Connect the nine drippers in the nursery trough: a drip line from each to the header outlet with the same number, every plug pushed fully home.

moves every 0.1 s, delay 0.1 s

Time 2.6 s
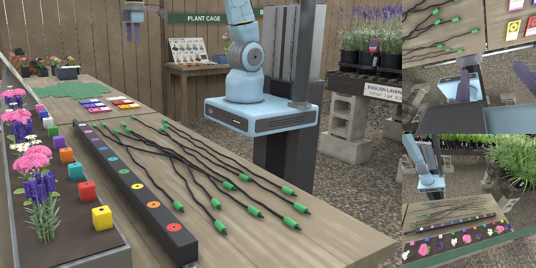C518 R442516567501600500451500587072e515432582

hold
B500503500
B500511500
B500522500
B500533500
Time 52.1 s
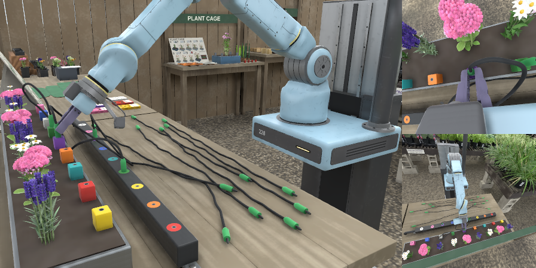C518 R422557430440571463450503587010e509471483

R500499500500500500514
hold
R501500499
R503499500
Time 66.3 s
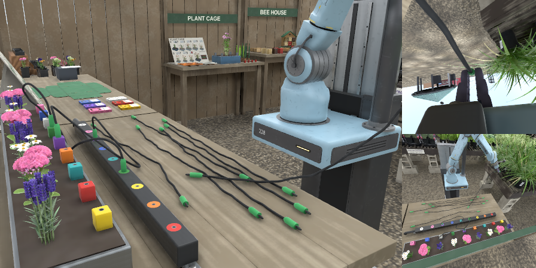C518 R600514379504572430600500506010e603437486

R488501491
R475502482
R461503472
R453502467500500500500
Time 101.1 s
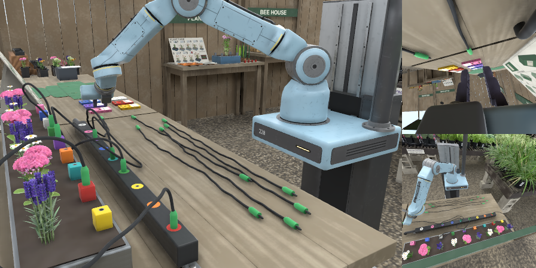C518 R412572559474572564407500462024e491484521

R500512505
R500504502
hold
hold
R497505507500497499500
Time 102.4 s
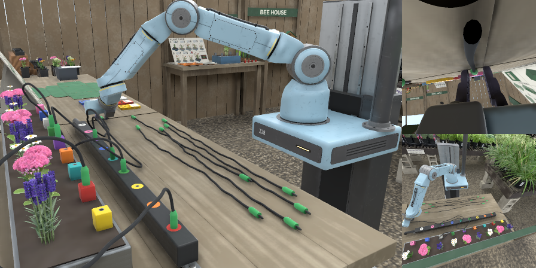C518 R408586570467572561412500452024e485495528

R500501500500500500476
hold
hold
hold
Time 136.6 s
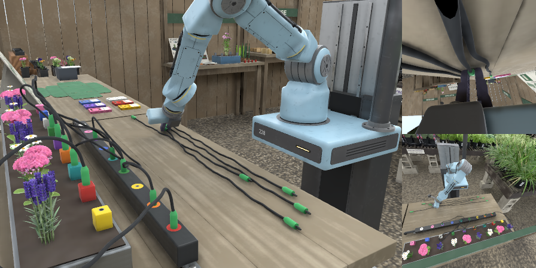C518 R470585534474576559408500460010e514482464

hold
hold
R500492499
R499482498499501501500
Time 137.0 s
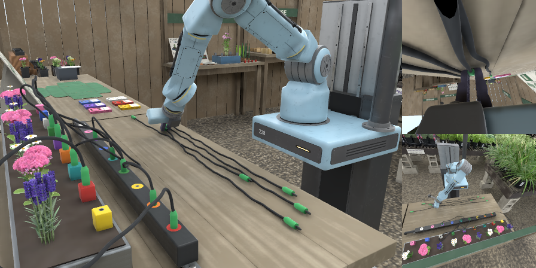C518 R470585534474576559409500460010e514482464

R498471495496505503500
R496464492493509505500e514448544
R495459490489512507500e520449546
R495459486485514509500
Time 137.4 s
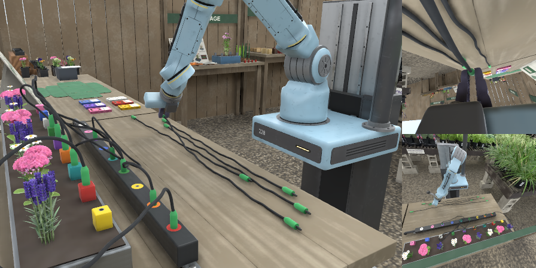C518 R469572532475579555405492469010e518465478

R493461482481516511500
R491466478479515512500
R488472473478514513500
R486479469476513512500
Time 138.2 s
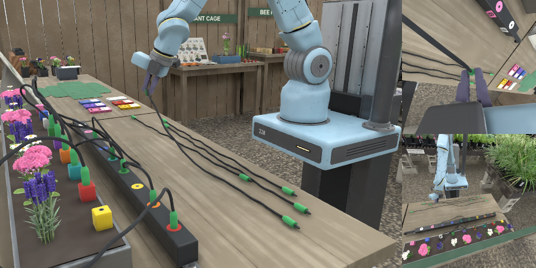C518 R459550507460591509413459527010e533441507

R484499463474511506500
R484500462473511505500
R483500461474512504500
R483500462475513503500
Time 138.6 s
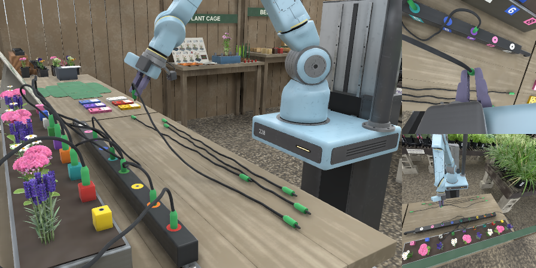C518 R452549491451585481423468555010e529443517

R482504460476515502500
R481508461477516502500
R479516461480516501500
R478528463485515500500
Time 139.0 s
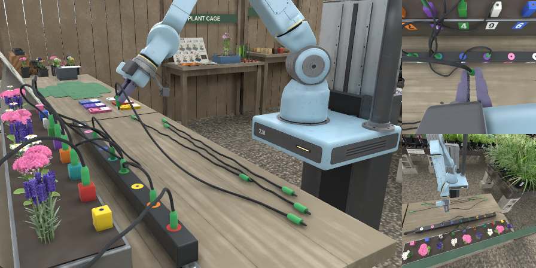C518 R444551474442574465440490579010e520449520

R481534471490511500500
R487532482
R492523493
R497511498
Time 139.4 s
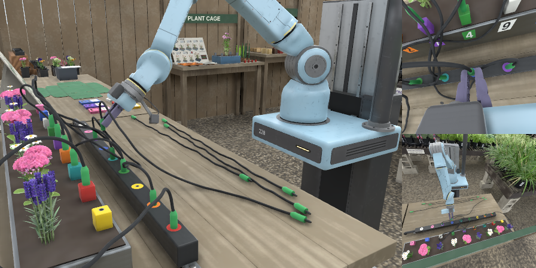C518 R437564463438570464450500587010e507461512

hold
hold
hold
hold
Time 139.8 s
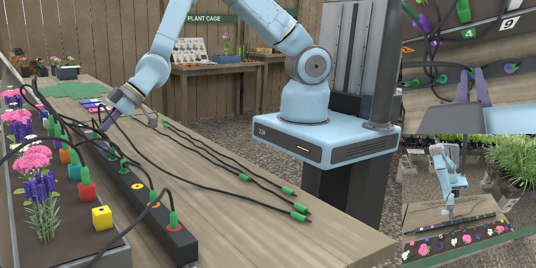C518 R436565463438570465450500587010e505463511

hold
hold
hold
hold
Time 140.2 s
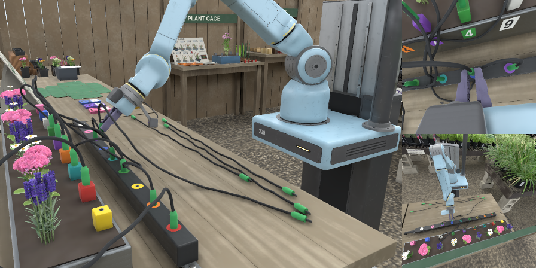C518 R436565463438570465450500587010e506463511

hold
hold
hold
hold
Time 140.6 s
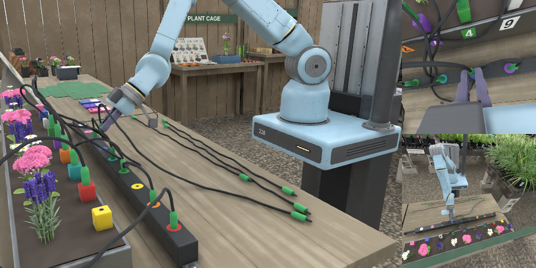C518 R436565463438570465450500587010e506463511

hold
R501507500499500499500
R501513500497500499500
R500514500
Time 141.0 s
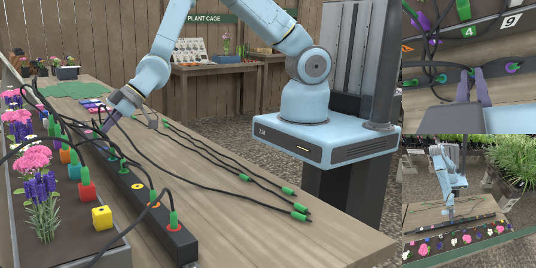C518 R437567463439570464450501587010e505464511

R500511500
R501509499
R500508500
R500507500
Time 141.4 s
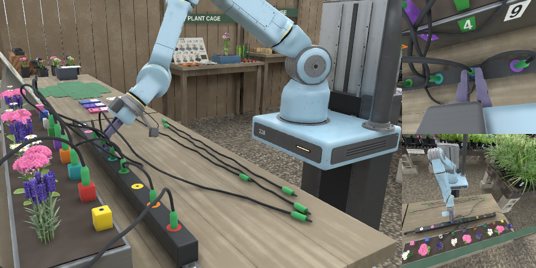C518 R437572463439570463450503587010e501468513

R500506500
R501506500
hold
hold
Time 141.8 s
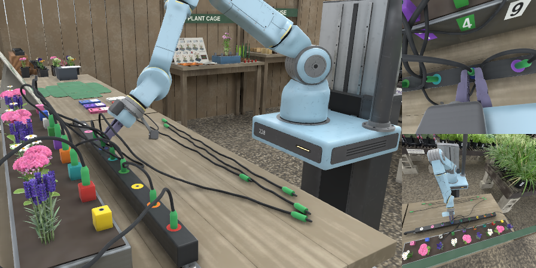C518 R436573463438569463450502587010e500469513

hold
R501508500501500497500
R501513500
R502515500501500497500
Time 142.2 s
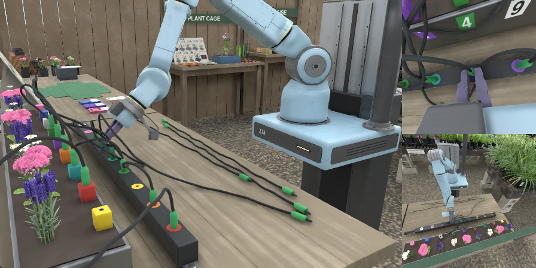C518 R436574463438569463450502587010e500469512

R502516501501500496500
R502517501
R502516501501500496500
hold
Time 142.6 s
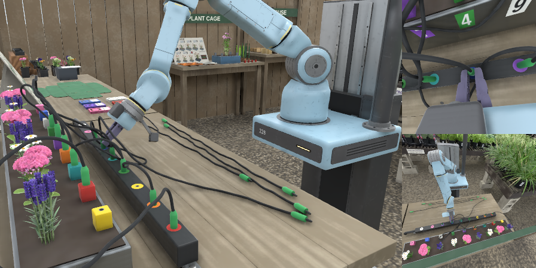C518 R436575463438569463450502587010e499470512

hold
R502512500
R501507500501501497500
R501503500500501498500
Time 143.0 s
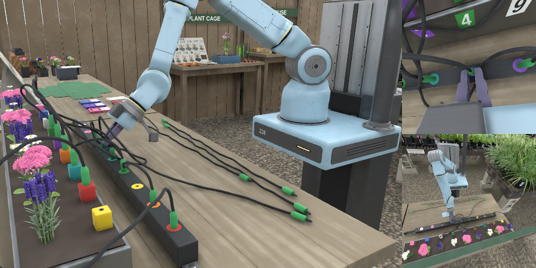C518 R436575463438569463450502587010e499470512

R501500500
R501499500
R501499500500500499500
hold
hold
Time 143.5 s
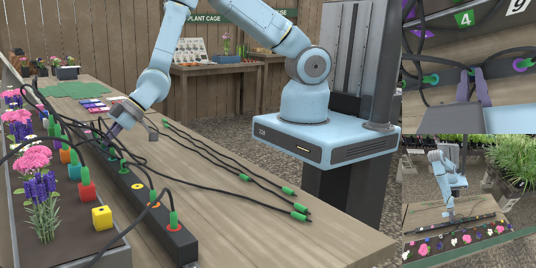C518 R436575463439570463450502587010e500470512

R500499500499500500514
hold
R501500500
R503499500
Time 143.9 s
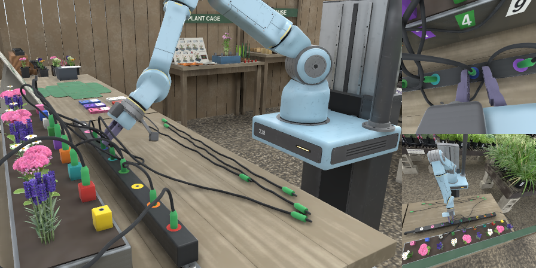C518 R436575463439569463450503587024e500470512

R510490504
R518478510500500499500
R525463515499503496500
R529454515497507493500
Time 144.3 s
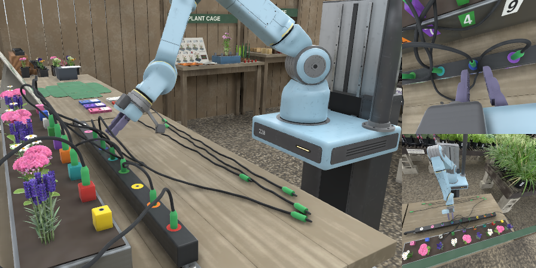C518 R442568466439570463451504587024e504465514

R534453505495511489500
R537459492493513485500
R543474475491513481500
R548490464490513478500
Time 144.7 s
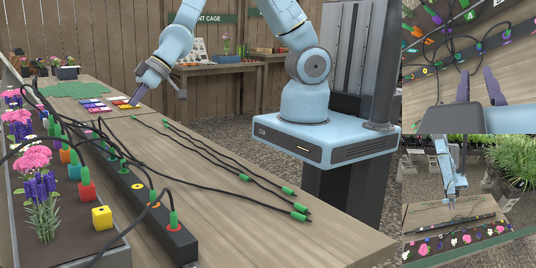C518 R457549466447578466469519593024e523446514

R548500458491512476500
R548503458491510475500
R548504457492509473500
R546504460494508472500
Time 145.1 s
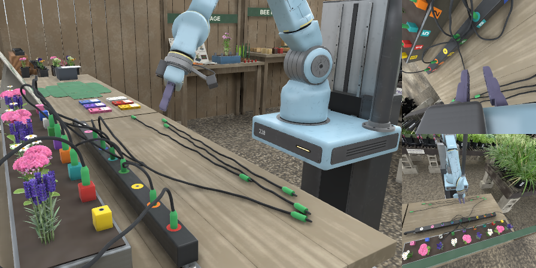C518 R479549448471588462496538592024e535442503

R546504459495508471500
R546504460497508471500
R547504460498508471500
R548504459499509470500
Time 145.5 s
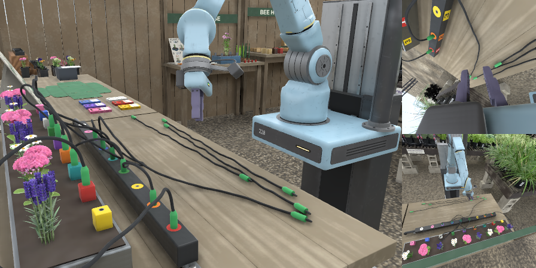C518 R499550431504591459525539589024e537443493

R548506458501510470500
R547511459502510471500
R545520460502512473500
R542530462502513476500
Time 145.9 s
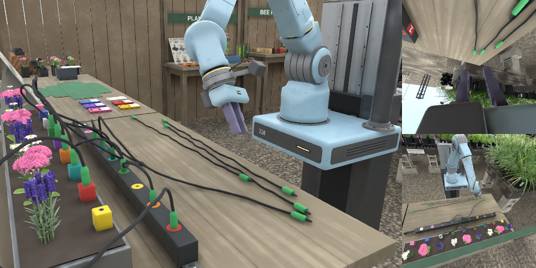C518 R520554413536583457552520583024e535449482

R537541466502512479500
R529546473502511484500
R519540482501507491500
R512529489
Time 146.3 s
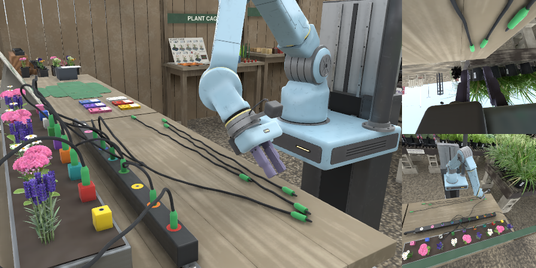C518 R535571400550572452569500572024e527464468

R505516495
R501506498
hold
hold
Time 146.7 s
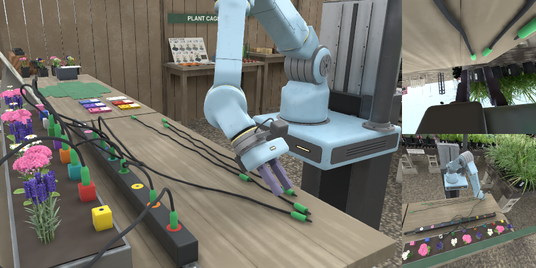C518 R537577398550572452570500572024e524470464

R506506496500500500494
R512511490
R514517487
R513520488
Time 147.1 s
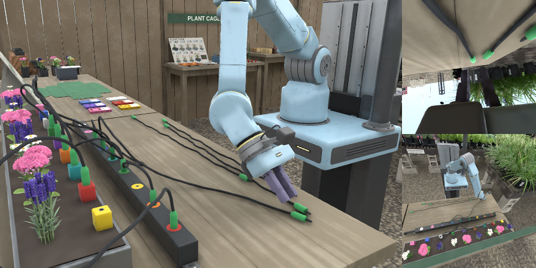C518 R540580395550572452569500572018e524472462

R509518492
R504512496
R501506499
hold
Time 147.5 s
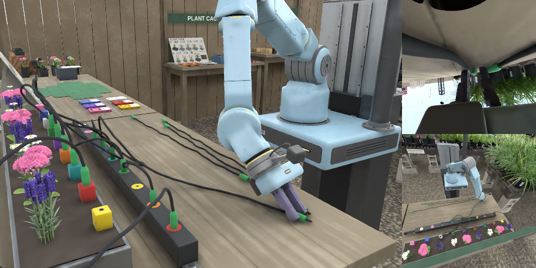C518 R544586392550572452569500572018e523479458

R500502500500500500482
hold
hold
hold
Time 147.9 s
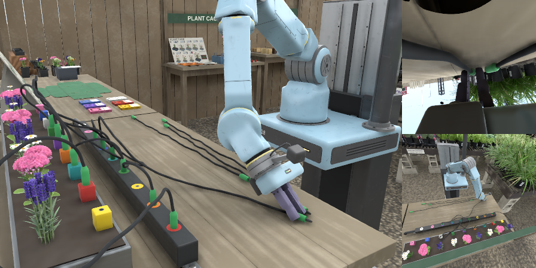C518 R544586392551572452569499572011e523479458

hold
hold
hold
hold
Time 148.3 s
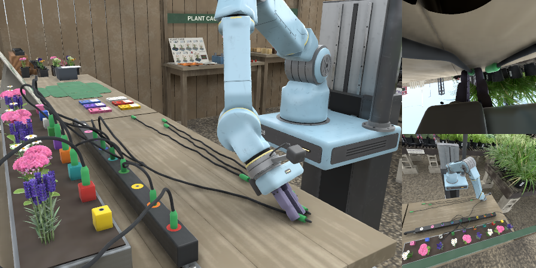C518 R544586392551572452569499572010e523479458

R498494500
R497484501500500501500
R493464505502498503500
R488448510505495505500
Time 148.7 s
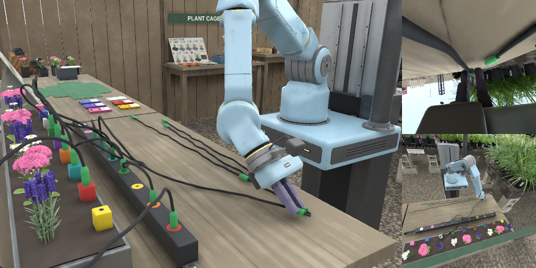C518 R543581393550572452569500572010e524476459

R486441513507493507500
R483441514508492509500
R480442515508491510500
R476444518508491511500
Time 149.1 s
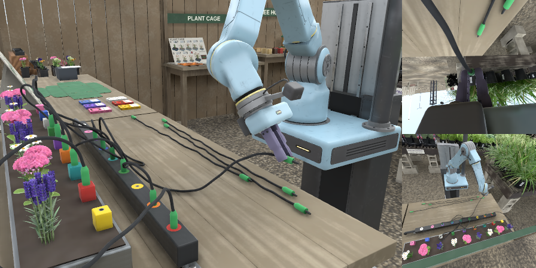C518 R536556398545582465561500579010e539457466

R469451524508490512500
R462460529508490513500
R453473533508490513500
R449484536508489513500
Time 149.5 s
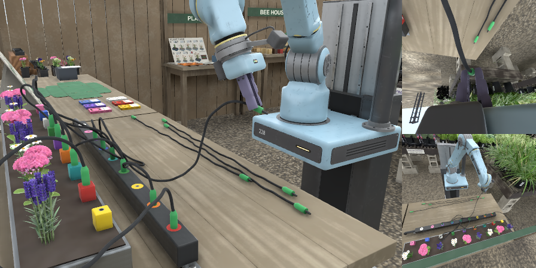C518 R521536409533592480548501587010e547447475

R446493537508489514500
R444498539507489516500
R444501539506488516500
R444501539505488516500
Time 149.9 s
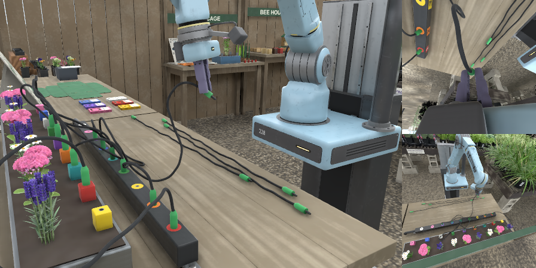C518 R498533425515599494533500594010e544446479

R443501539505489517500
R443500538504489517500
R443500538503488517500
R443500538503488517500
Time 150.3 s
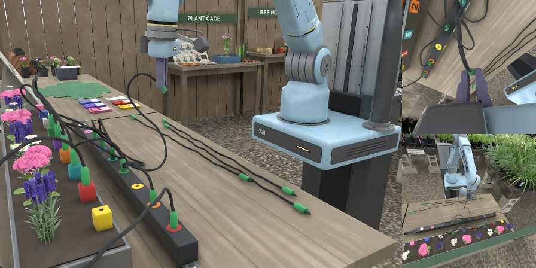C518 R474534441492600501516500599010e540446482

R444500537502489517500
R444499537501489517500
R445499537500489517500
R444499537499489517500
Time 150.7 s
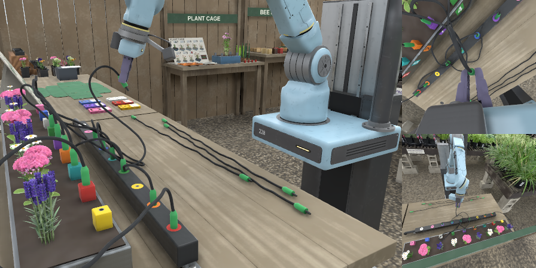C518 R450533457468595500498500600010e533447488

R445499535499489516500
R445498536498490515500
R445498536498490514500
R444499537497490514500
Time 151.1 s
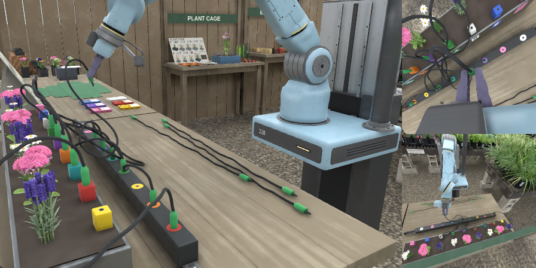C518 R426533473448585491482500598010e523450498

R445502534497491513500
R445507532497492513500
R447519523497494510500
R451529516497495508500
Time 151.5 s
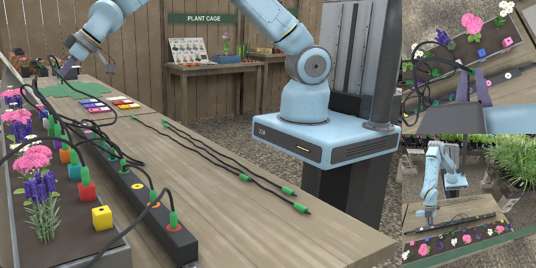C518 R402535487436574480470499595010e508459514

R463532508498497505500
R478526502
R491514498
hold
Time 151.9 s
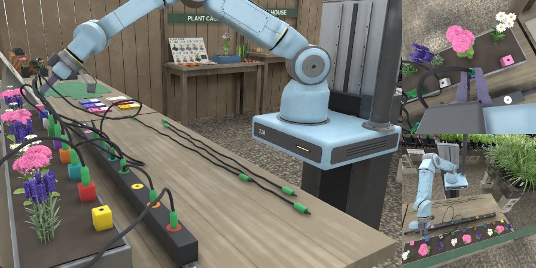C518 R389547489433570476466500594010e495475521

R500500500
hold
hold
hold
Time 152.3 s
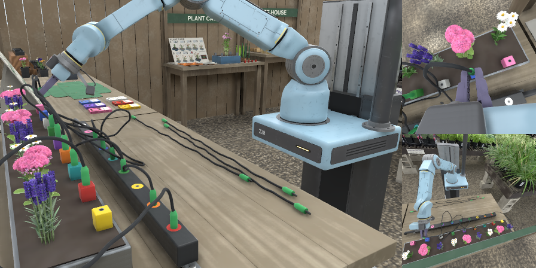C518 R388547489433570476466500594010e495476520

R500506500500500499500
R500512500499500498500
R500514500
R500510500
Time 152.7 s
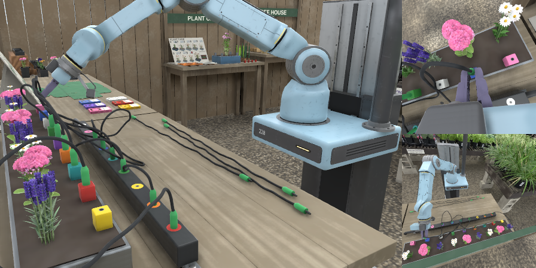C518 R388551489434571475466501594010e494478521

R500509500
R500509500
R500507500
R500505500
